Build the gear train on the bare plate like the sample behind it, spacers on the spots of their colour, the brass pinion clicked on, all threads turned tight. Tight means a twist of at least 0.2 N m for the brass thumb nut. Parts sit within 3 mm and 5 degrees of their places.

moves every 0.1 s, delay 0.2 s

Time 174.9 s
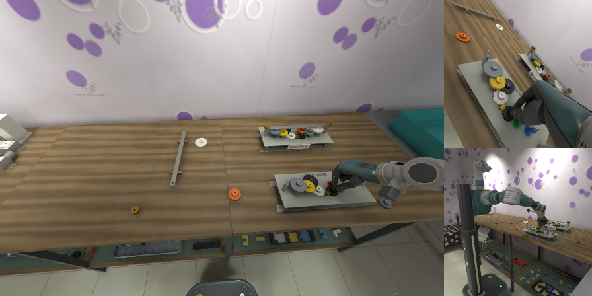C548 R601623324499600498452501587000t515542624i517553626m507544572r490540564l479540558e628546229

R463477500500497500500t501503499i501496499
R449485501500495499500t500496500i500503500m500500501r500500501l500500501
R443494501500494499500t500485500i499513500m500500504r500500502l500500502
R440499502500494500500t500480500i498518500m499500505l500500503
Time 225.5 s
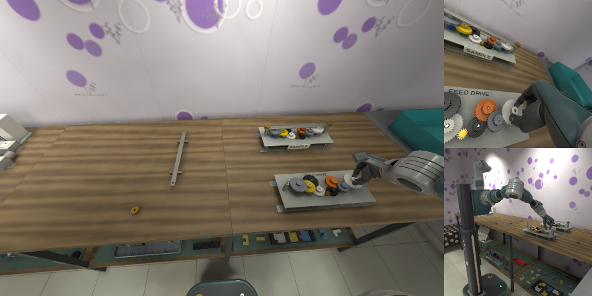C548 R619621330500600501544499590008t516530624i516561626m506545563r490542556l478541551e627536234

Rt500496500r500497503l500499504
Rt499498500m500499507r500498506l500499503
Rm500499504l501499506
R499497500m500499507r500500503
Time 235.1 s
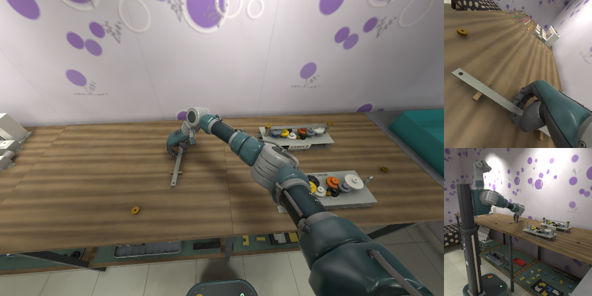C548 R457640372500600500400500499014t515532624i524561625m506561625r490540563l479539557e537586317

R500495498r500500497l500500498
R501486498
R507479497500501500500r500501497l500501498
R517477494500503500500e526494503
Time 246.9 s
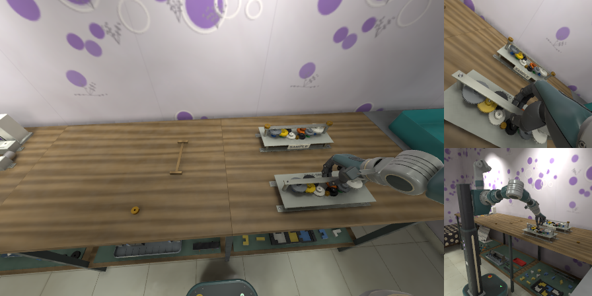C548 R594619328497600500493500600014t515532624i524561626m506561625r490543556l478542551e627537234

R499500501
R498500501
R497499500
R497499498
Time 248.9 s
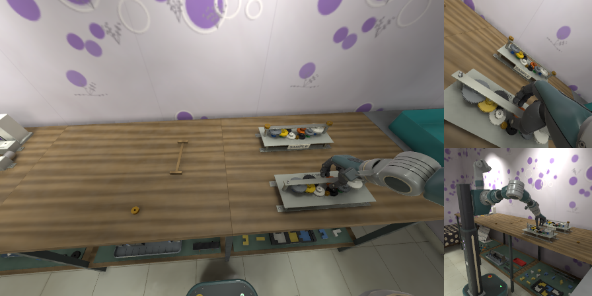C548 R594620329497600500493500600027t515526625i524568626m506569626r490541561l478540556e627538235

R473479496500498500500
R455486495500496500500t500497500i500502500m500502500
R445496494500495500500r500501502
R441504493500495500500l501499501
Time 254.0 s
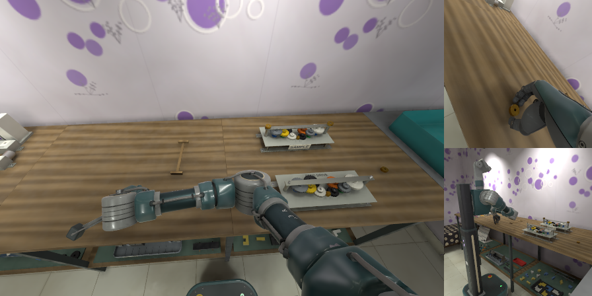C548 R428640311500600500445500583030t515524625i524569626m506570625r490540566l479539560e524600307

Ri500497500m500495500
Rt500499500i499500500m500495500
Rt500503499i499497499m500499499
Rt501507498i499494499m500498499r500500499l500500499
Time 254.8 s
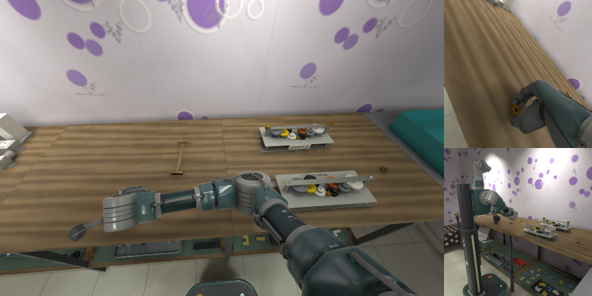C548 R428641311499600500445499583018t515529624i524562626m506563625r490540565l479539559e524600307

R500486499
R500480499r500500497
R500480499r500500497l500500498
R500483499
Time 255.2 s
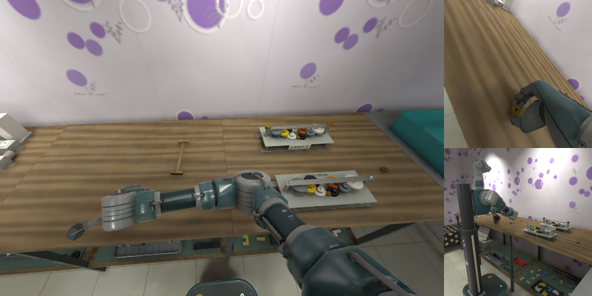C548 R428638311499600500445500583017t514529624i524562626m506563625r490540561l479540555e524599308

R500489498r500501497l500500498
R500495499
hold
Rr499501499l500501499
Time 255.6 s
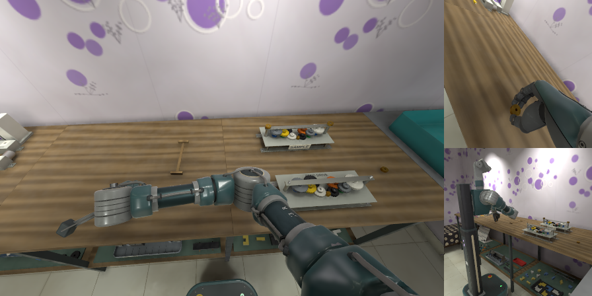C548 R428632310499600500445500583017t514529624i524562626m506563625r491540558l479540553e523597309

hold
B500499500
Rr500502499l500501499 B498492500
B495480500
B491465499
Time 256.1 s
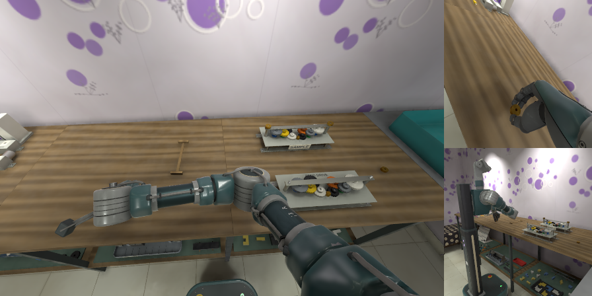C548 R428632311500600500445500583017t514529624i524562626m506563625r490541557l479541552e523597309

B487453498
B485446498
B485445499
B486449499
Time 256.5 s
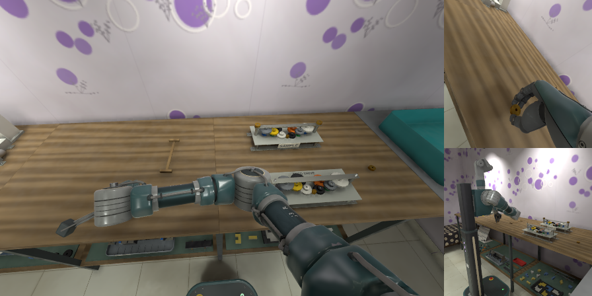C548 R429632310500600500445500583017t514529624i524562626m506563625r490543556l478542551e521597309

B489457499
B492470499
B496485500
hold
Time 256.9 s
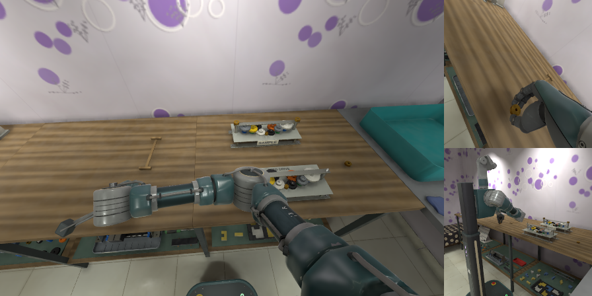C548 R428632311499600500445499583017t514529624i524561626m506563625r490543556l478542551e520597309

hold
hold
hold
hold
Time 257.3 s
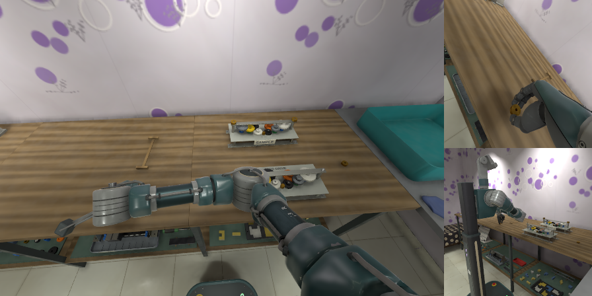C548 R428632311500600500445500583017t514529624i524561626m506563625r490543556l478542551e523597308

hold
hold
hold
R509497501500498500500
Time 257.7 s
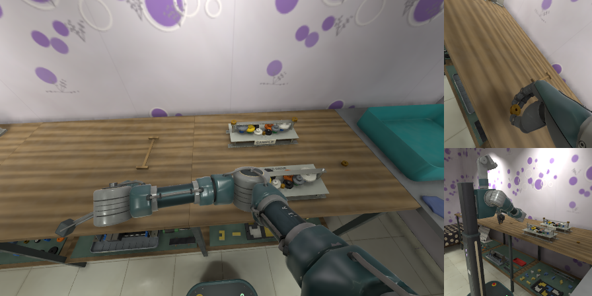C548 R428632311499600500445500583017t514529624i524561626m506563625r490543556l478542551e523597309

R519494504500495500500e523492511
R534491507500491500500e540488516
R545488510500488500500e553487516
R553486511500486500500e563488512
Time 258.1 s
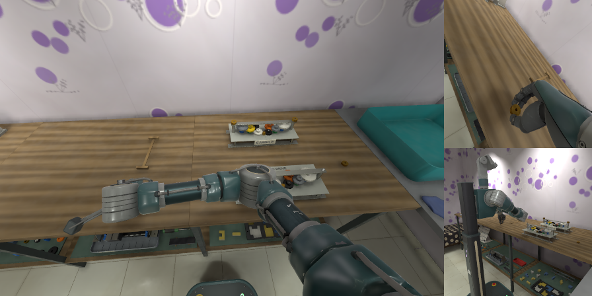C548 R433631312500600500441500581017t514530624i524562626m506563625r490543556l478542551e527596310

R555485512500485500500e565486507
R555485512500485500500e568483502
R555485512500485500500e568480497
R555485512500485500500e567479491
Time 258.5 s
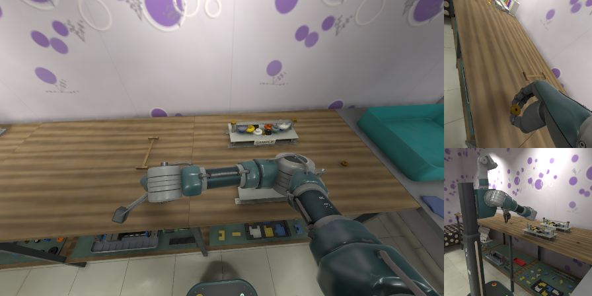C548 R454625317499600500427499568017t514530624i524561626m506563625r490543556l478542551e550591315

R555485512500485499500t503512497i499492498e565477486
R554485512500485499500e562473482
R554486512500485500500
R554486512500485500500
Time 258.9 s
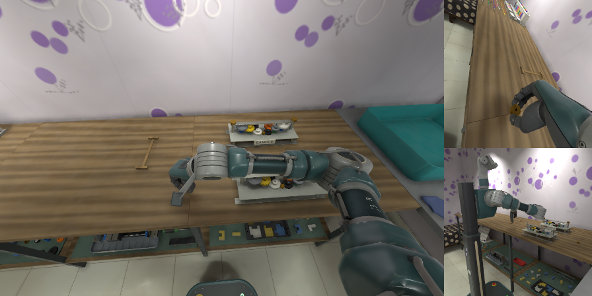C548 R479619322500600500413500549017t515529624i525561626m506563625r490543556l478542551e583580310

R555485512500484499500
R554485512500484499500
R553486512500484500500
R550490510500484500500
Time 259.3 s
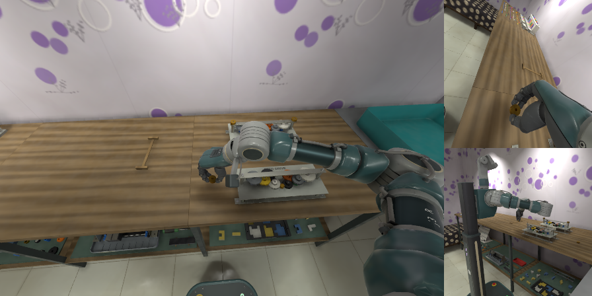C548 R499614327500600500405500532017t515529624i525561626m506562625r490543556l478542551e599573302

R544494509500485500500
R532502506500490499500
R519508504
R508508501
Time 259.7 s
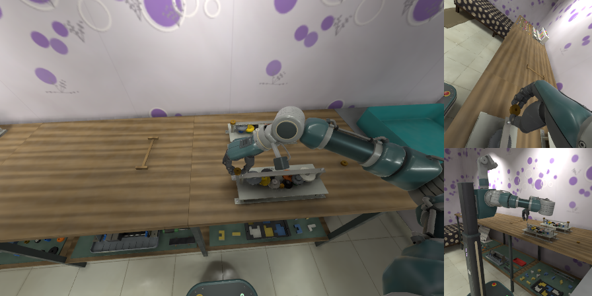C548 R519610332499600500401499511017t515529624i525561626m506562625r490543556l478542551e612567288

hold
hold
hold
hold
Rt501512497i498492497
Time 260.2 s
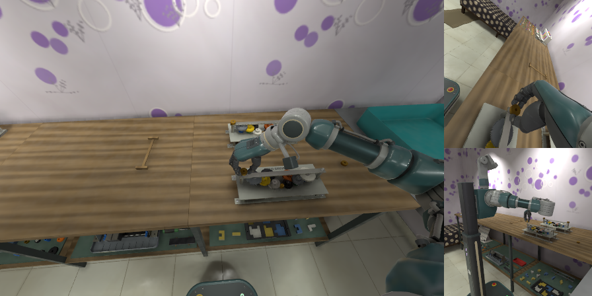C548 R522613332500600500401500510017t515529624i525561626m506562625r490543556l478542551e613567287

R498499499
hold
R498499499
hold
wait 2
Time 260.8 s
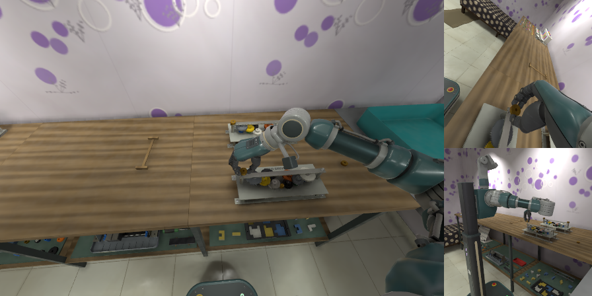C548 R521612333500600500401500510017t515529624i525561626m506562625r490543556l478542551e613567287

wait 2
R499502500498500500500
R499504501497500501500
R499505501
R500504500
R499503499
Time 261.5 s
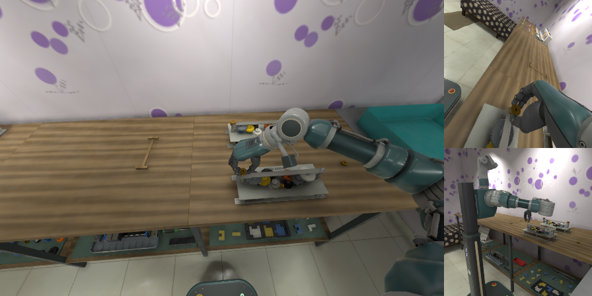C548 R521614333499600498401499510017t515529624i525561626m506562625r490543556l478542551e612568288

R499503499
R499502499499500500500
hold
R499500499500500500500
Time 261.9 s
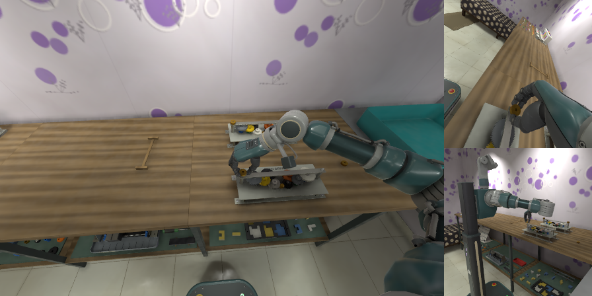C548 R521615333499600498401499510017t515529624i525561626m506562625r490543556l478542551e612568288

hold
hold
hold
hold
hold
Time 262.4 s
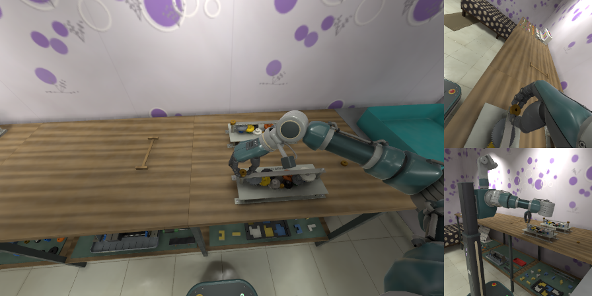C548 R521615333499600497401499510017t515529624i525561626m506562625r490543556l478542551e612569288

R500502499502500499500
R500504498503503499500
R500504498502518499500
R500502499501534499500
R501501499500543499500
R500501499500545500500
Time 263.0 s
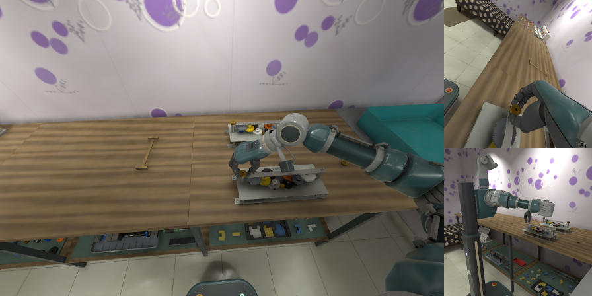C548 R522617333500600500403500525017t514530624i525561626m506563625r490543556l478542551e615568284

R500501499500547500500
R500501499500549500500
R500501499500552499500
R500501499500556499500
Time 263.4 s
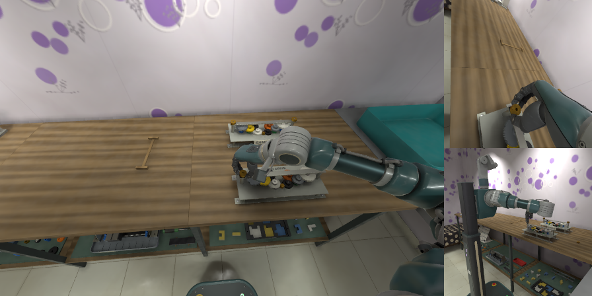C548 R522617333500600499430500571017t514531624i525562626m506563625r490543556l478542551e615569284

R500501499500559499500
R500501499500554499500
R500501499500545499500e461514531
R500501499500538499500e470491530
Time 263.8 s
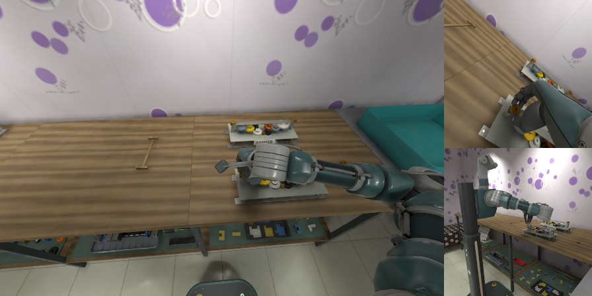C548 R522617333499600500507500600017t515530624i525562626m506563625r490543556l478542551e600581297

R499501499499536499500e473458536
R499501499499539499500e470438538
R500500499499543498500t504511497i497491497m500496499e466436534
R500500499499536499500t502506499i499496499m500498500e472457521
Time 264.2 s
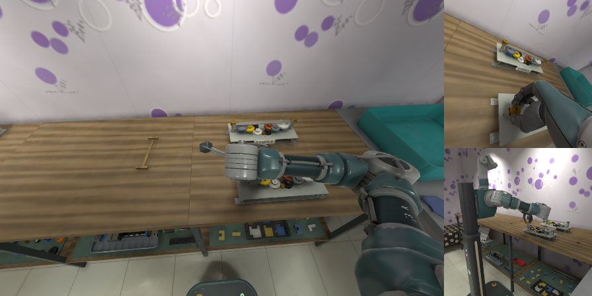C548 R522617333499600500552500585017t514530624i525561626m506562625r490543556l478542551e591575307

R500500499500519499500t499500500i501500500m500501500
R500500498500506500500t500499500i501501500
Rt500499500i500502500m500502500
Rt500499500i499503500m500503500
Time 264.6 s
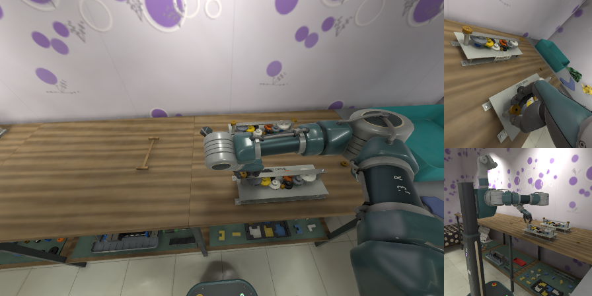C548 R522618333500600500584500554018t514529625i525561626m506563625r490543556l478542551e582558316

Rt500498500i499503500m500503500
Rt500492499i499510499m500508500r500498504l500499503
Rt501487499i499514499m500513500r500499504
Rt501488500i500514500m500513500r500498507l501498506
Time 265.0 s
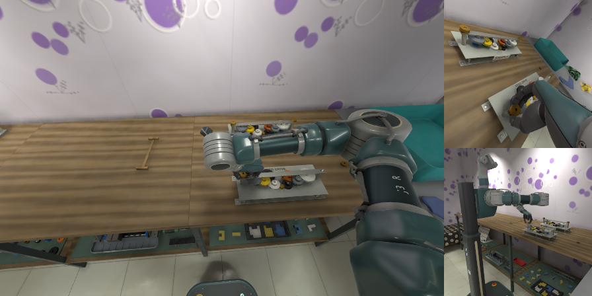C548 R522618333500600500585500553023t514527625i525565626m506566625r490543556l478542551e581558316

Ri500508500l500499504
Rr500500504l500500503
Rr500500502l500500502
Rr500500502l501499502
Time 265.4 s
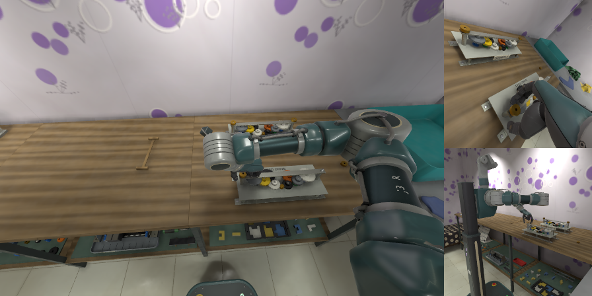C548 R522618333500600500585500553050t515514624i524579625m506579625r490541562l479539556e581558316

Rl501499502
Rr500500502
Rr500499501
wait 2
R505500504e507490498
R511501508e509481497
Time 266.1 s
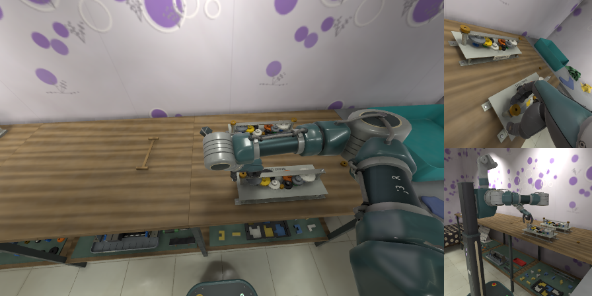C548 R522618333500600500585500553052t515513625i524580625m506580625r490540566l479539559e581558316

R510500512e508482497
R505499513e504487498
R503499513e502488499
R506500511t501505499e503488498
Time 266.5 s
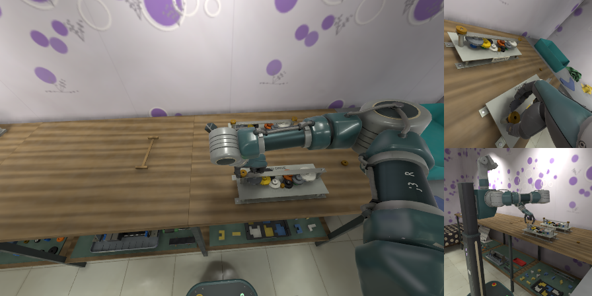C548 R525617336500600500585500553055t514510625i524580625m506580625r490540566l479539559e583552316

R509500507500500500500t501508499e507490496
R512500503t500510499e510491494
R513500497t498511500e509491494
R511499493t496509500e510492494
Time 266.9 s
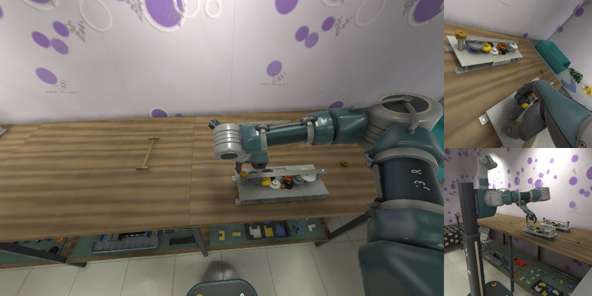C548 R528618341500600500585500553057t518508624i524580625m506580625r490540566l479539559e584548315

R508500488t492508500e506495496
R504501485t489504500
R498501484t489498500
R493502486t491493500
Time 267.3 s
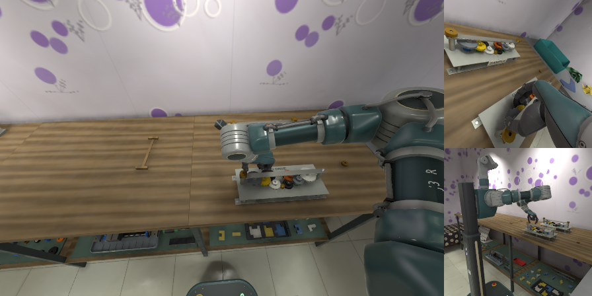C548 R532617338500600500585500552043t520522624i524580625m506580625r490540566l479539559e587545312

R488501490t494491500e490499505
R485501494t498489500e486495507
R485500500t501489501e484493507
R487499505t504490501e488493505
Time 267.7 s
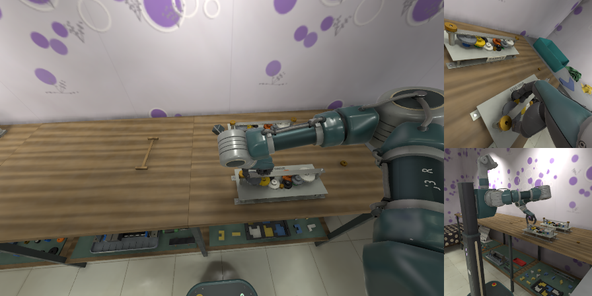C548 R530617335500600500585500553044t508521623i524580625m506580625r490540566l479539559e586544313

R491500509t506494501e493495503
R495499511t508498501
R501499511t507501500
R505499509t506504500
